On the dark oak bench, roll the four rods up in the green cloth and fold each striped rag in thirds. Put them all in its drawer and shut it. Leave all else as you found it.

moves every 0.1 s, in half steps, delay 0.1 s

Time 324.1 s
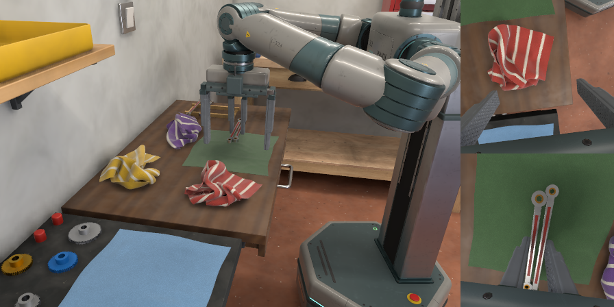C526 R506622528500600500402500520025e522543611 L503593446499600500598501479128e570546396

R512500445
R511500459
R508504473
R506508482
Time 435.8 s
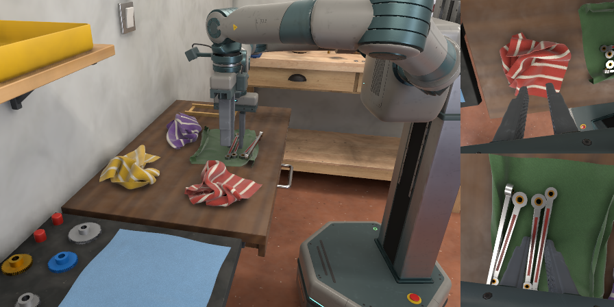C526 R504630522500600500402500519025e521560606 L498596458501600500521499598029e566520407

hold
hold
hold
hold
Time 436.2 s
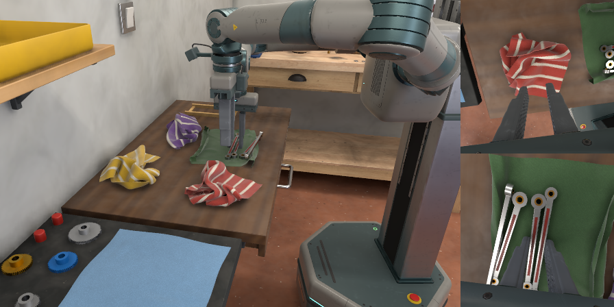C526 R504630522500600500402500519025e521560606 L498596458501600500521499598029e566520407

R503500501
hold
hold
hold
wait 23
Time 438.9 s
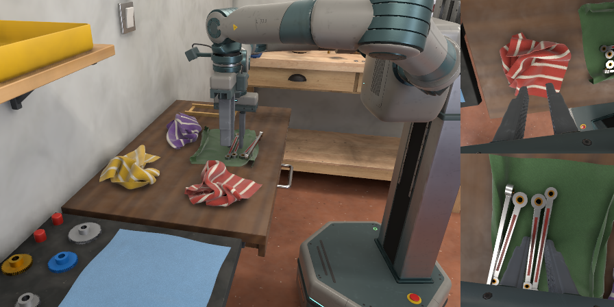C526 R504630522500600500402500519025e521560606 L498596458501600500521499598029e566520407

hold
hold
hold
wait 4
R503496501
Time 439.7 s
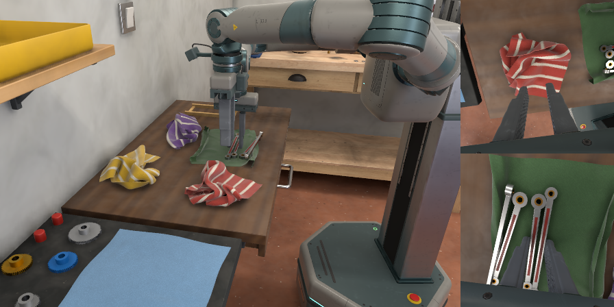C526 R504630522500600500402500519025e521560606 L498596458501600500521499598029e566520407

R503490501
R503486501
R501482502
R493486505500498500500
R486490508500496500500
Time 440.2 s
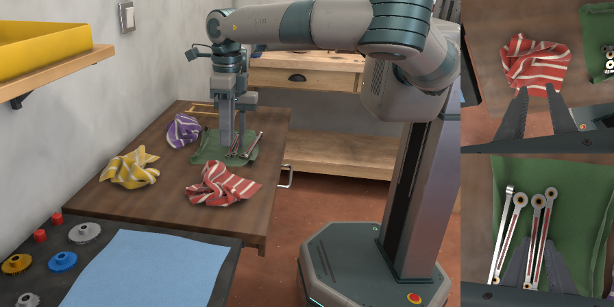C526 R504629522500600500402500519025e521559606 L498596458501600500521499598029e566520407

R472494512500492500500
R464496513500490500500
R464498513499490503500
R468498511
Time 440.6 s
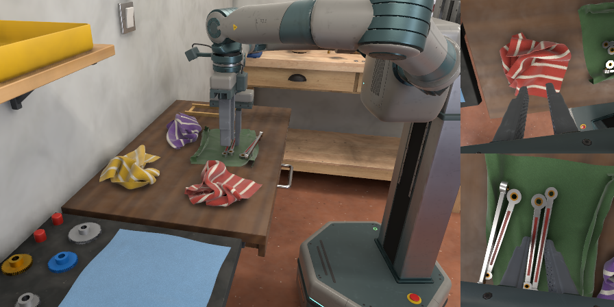C526 R500628524501600500401501515025e521559606 L498596458501600500521499598029e566520407

R480502509499496503500
R487506505500498500500
R495510504
R499510503500500500510
